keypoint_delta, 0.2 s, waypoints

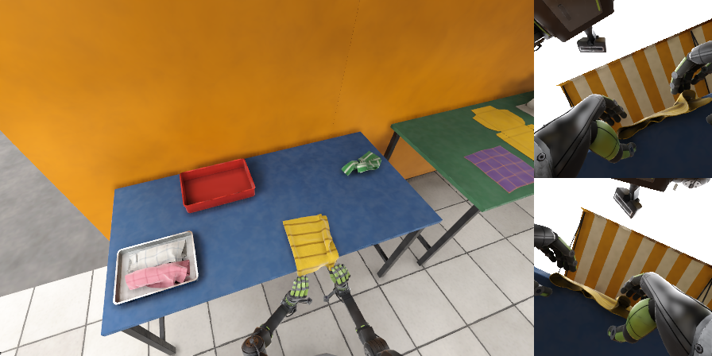R 276 1160 484, -51 -64 58, 22 -74 -63, 65, tips 15 7 124, 21 86 125, 4 87 125, -13 87 122, -27 89 109. L 140 1153 440, 10 -70 71, -22 68 70, 48, tips 15 -15 125, 21 -79 126, 4 -79 125, -13 -79 122, -28 -81 110. Base. Camera 1909, -1 74 67, 100 2 0

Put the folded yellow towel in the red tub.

R499496504501494497499502501t500500500i500500500m500500500r500500500l500499500 L499496504500501501502497494t500500500i500500500m500500500r500500500l500500500 B500500500
